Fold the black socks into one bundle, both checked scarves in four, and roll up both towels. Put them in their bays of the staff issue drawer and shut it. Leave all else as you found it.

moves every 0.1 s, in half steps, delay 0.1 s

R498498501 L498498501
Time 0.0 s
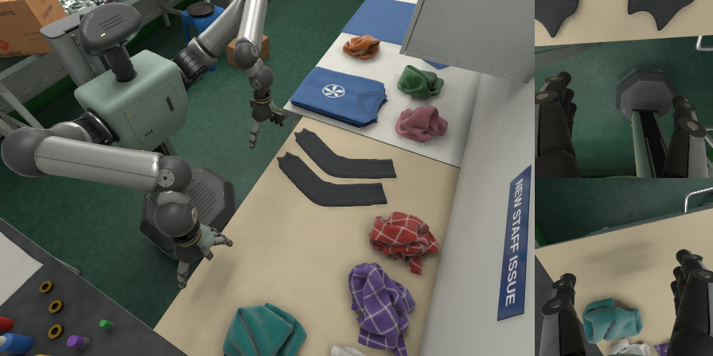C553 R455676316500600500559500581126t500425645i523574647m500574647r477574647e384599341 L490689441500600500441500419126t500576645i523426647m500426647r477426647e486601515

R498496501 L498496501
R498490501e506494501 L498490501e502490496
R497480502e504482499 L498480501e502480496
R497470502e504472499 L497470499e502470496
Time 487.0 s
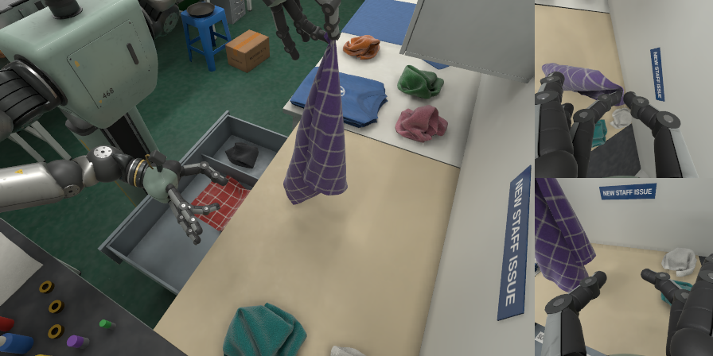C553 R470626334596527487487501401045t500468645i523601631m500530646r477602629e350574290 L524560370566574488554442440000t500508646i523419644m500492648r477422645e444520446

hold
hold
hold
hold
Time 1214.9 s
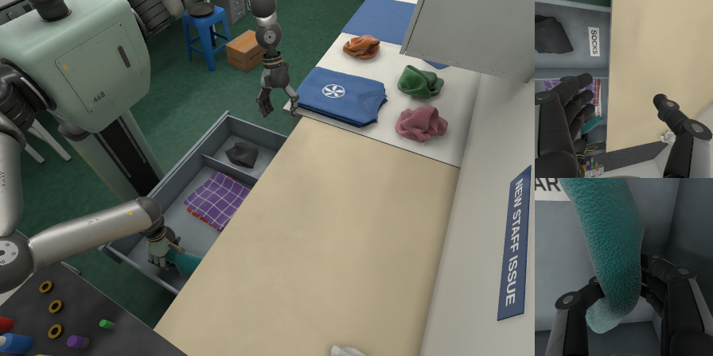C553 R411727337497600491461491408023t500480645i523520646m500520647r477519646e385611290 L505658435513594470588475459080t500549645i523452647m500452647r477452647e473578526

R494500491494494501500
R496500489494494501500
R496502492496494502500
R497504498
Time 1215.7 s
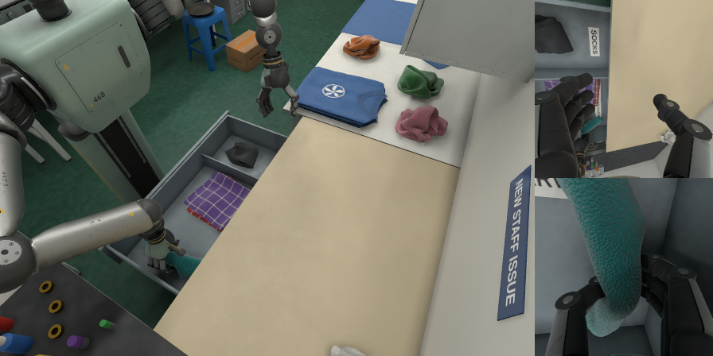C553 R411729335496599489465488407023t500480645i523520646m500520647r477519646e386611290 L505658435513594470588475459080t500549645i523452647m500452647r477452647e473578526

R501508506504504498500
R501508506504504498500
R501508506
R501508506504504498500
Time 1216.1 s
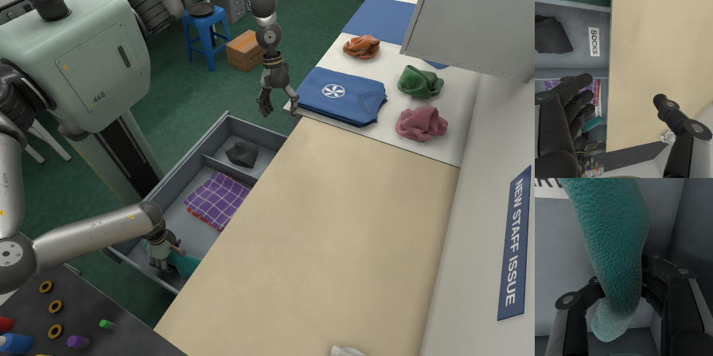C553 R411731336497600491463491408023t500480645i523520646m500520647r477519646e385613290 L505658435513594470588475459080t500549645i523452647m500452647r477452647e473578526

R501508508505504496500
R501506508504504498500
R501506508504504498500
R501508508504506498500
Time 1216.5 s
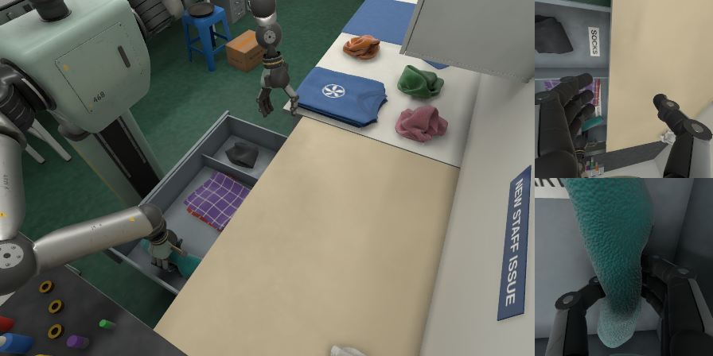C553 R412732338498600494460494409023t500480645i523520646m500520647r477519646e385614290 L505658435513594470588475459080t500549645i523452647m500452647r477452647e473578526

R500508507504506498500
R501504506
R499500502501500498500
hold
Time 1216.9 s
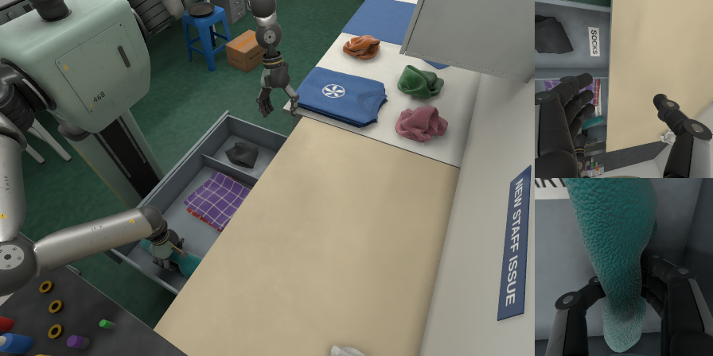C553 R412734339499600497457496410023t500480645i523520646m500520647r477519646e384615290 L505658435513594470588475459080t500549645i523452647m500452647r477452647e473578526

hold
hold
R500500500500502500500t500498500i500502501m500502500r500503501
Rt500492500i500507501m500507500r500508501
Rt500489500i500510501m500510500r500511501
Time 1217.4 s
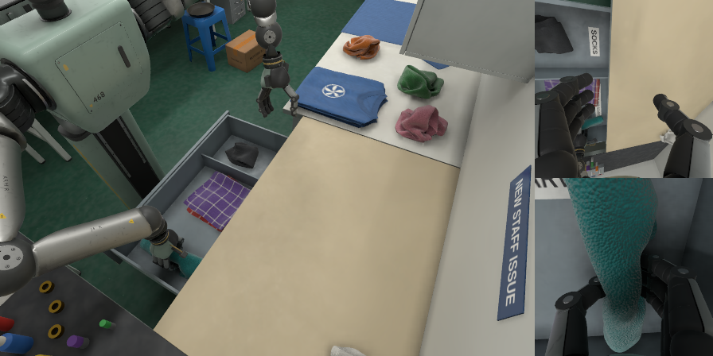C553 R412734339499600497457497410023t500479645i523520646m500520647r477519646e383615290 L505658435513594470588475459080t500549645i523452647m500452647r477452647e473578526

R497500500500502500500t500490500i500510500r500510500
Rt500500499i500501500m500499500r500501500
R498498499t500500499i500501499m500500499r500501499
Rt500497499i500504499m500503499r500504499
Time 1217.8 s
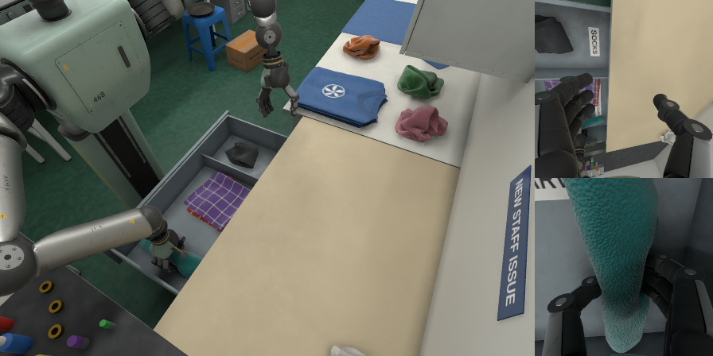C553 R412734340499600497456497410039t500471645i523528647m500527647r477528647e384615290 L505658435513594470588475459080t500549645i523452647m500452647r477452647e473578526

Rt500492500i500508499m500508499r500508499
Rt500489500i500510500m500510500r500510500
Rt500488500i500510500m500511500r500510500
Rt500489500i500509500m500510500r500509500
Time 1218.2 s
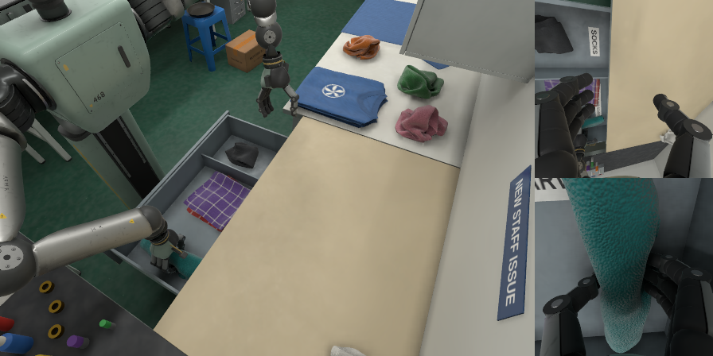C553 R412734339499600497456497410054t500464645i523536646m500535646r477536646e383615290 L505658435513594470588475459080t500549645i523452647m500452647r477452647e473578526

hold
Rm500504500
hold
hold
R497498500
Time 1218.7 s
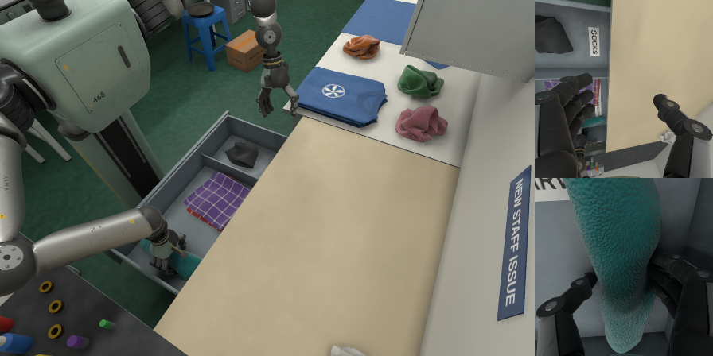C553 R412734339499600497456497410071t500455645i523543646m500543646r477543646e383615290 L505658435513594470588475459080t500549645i523452647m500452647r477452647e473578526

hold
hold
R500496500
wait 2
R497500500
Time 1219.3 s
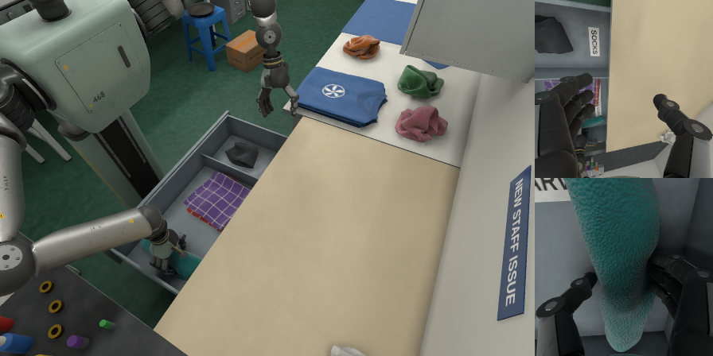C553 R412733339499600497456497410071t500455645i523543646m500543646r477543646e383615290 L505658435513594470588475459080t500549645i523452647m500452647r477452647e473578526

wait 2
R499486502t500498500i500503500m500503500r500503500
R499466502
R500456500
R498454499
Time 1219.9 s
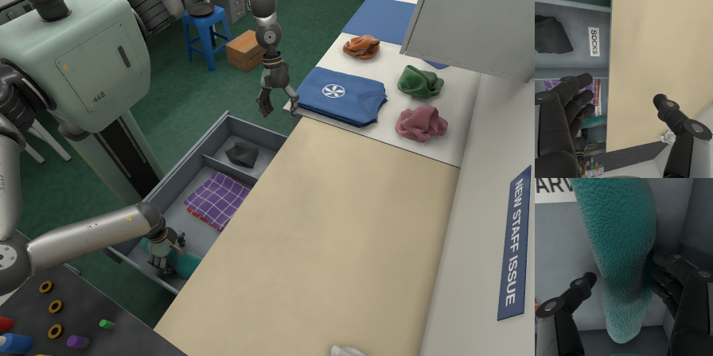C553 R412729339499600497456497410074t500454645i523545646m500545646r477545646e383613289 L505658435513594470588475459080t500549645i523452647m500452647r477452647e473578526

R497456500t500499500
R500454500i500500501m500499500
R500456500501500498500t500497500i500502500m500502500r500502500
R502458501i500502500e496470492
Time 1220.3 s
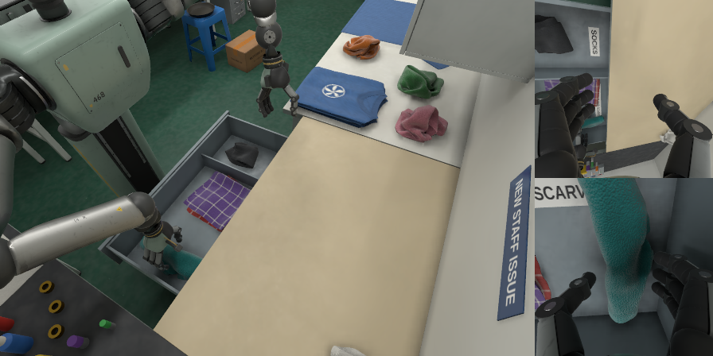C553 R412719339499600497456497410075t500453645i523546646m500546646r477546646e382608288 L505658435513594470588475459080t500549645i523452647m500452647r477452647e473578526

R503456502
R505458504502500501500
R508456503503500500500
R510458503
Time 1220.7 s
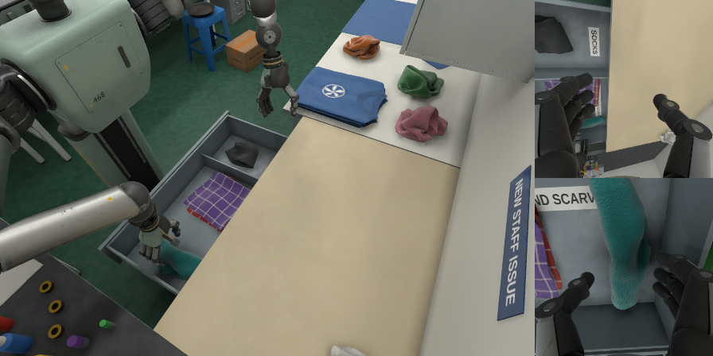C553 R414710340499600498456498410079t500451645i523548646m500548646r477547646e381602286 L505658435513594470588475459080t500549645i523452647m500452647r477452647e473578526

R511458506501500498500
R512458507
R515458506503500500500
R517460508
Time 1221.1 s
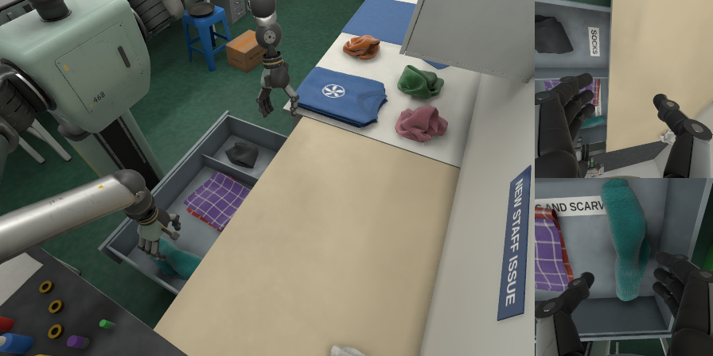C553 R416701341500600499456499410079t500451645i523548646m500548646r477547646e381596286 L505658435513594470588475459080t500549645i523452647m500452647r477452647e473578526

R512472504501500498500
R503488502
hold
hold
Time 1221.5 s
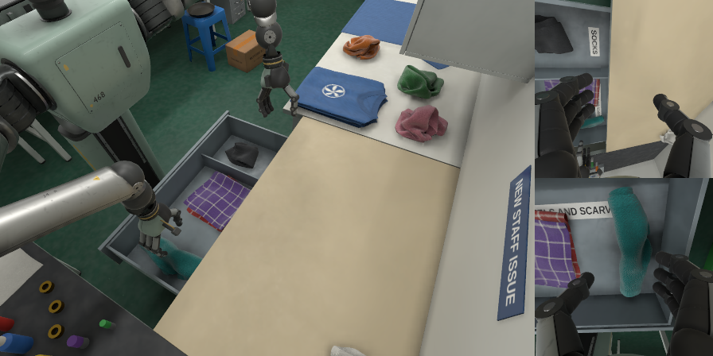C553 R419696342501600500456500410079t500451645i523548646m500548646r477547646e381593286 L505658435513594470588475459080t500549645i523452647m500452647r477452647e473578526

R496504509496500502500t500502500i500499500m500499500r500498500
R494510518492500504500t500505500i500495500m500495500r500495500
R493514522492500504500t500509500i500492500m500492500r500491500
R493514522492502504500t500511500i500489500m500489500r500489500e552504527
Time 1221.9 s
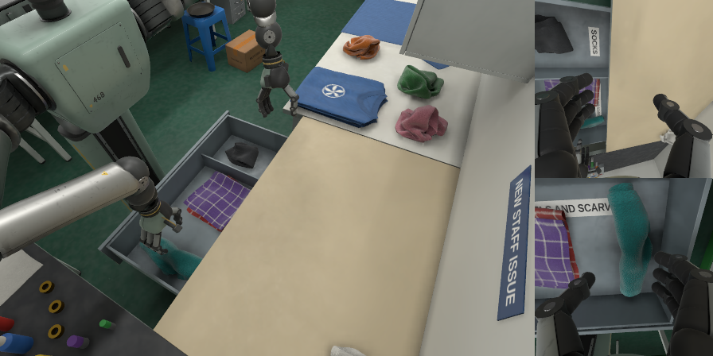C553 R418698344499600496456496410074t500453645i523545646m500545646r477545646e386594288 L505658435513594470588475459080t500549645i523452647m500452647r477452647e473578526

R492514521491502506500t500509500i500488500m500489500r500489500e560498530
R493514520489502504500t500510500i500488500m500488500r500488500e560500533
R492516521489502504500t500510500i500488500m500488500r500489500e557500538
R492516521492500504500t500510500i500495500m500495500r500496500e554498538 Le502498497
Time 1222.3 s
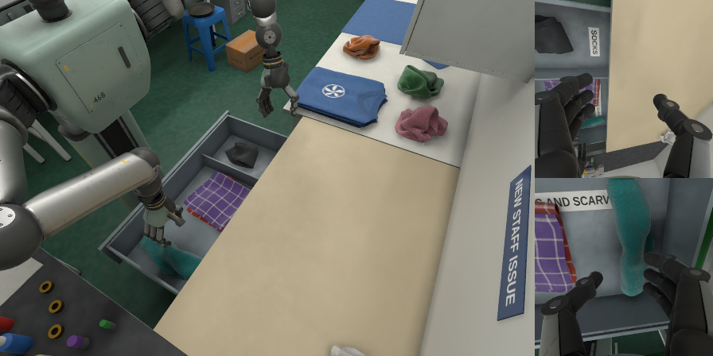C553 R416701348495599489455488412051t500464645i523532646m500532646r477531646e398595294 L505658435513594470588475459080t500549645i523452647m500452647r477452647e473578526

R490518520492500504500t500505500i500495500m500495500r500496500e551502539
R490518517491502506500t500505500e550504540
R491514516491502506500t500502500i500498500m500498500r500498500e547500543
R491516516492502504500t500501500e542504544
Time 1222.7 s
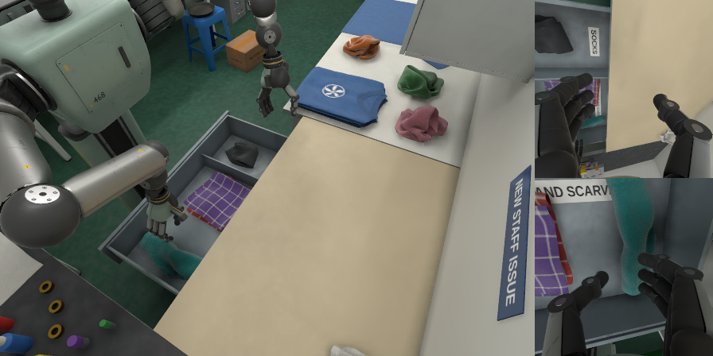C553 R415705352491598482454480413037t500471645i523526646m500526646r477526646e410595303 L505658435513594470588474459080t500549645i523452647m500452647r477452647e473578527

R491518516492502504500t500502500m500499500e540504543
R490518517491500506500t500506499i500497500m500497500r500498500e541510549
R488518516492500504500t500503500e533514540
R486520515492500504500t500505500i500496500m500496500r500496500
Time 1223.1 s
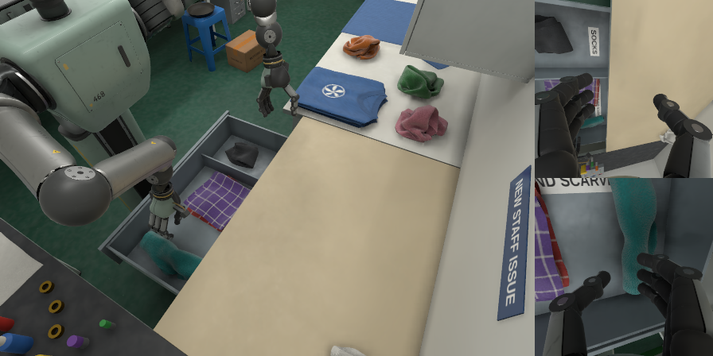C553 R413709355487596475455472415033t500474645i523525646m500524646r477525646e419596313 L505658435513594470588475459080t500549645i523452647m500452647r477452647e473578526

R488518513492500504500t500504500i500496500m500496500r500496500
R485522516495500504500t500504500i500496500m500496500e526514545
R485522516495500504500t500504500i500496500m500496500r500496500e528506549
R489522514492500504500t500504500i500496500m500496500r500496500e526510545
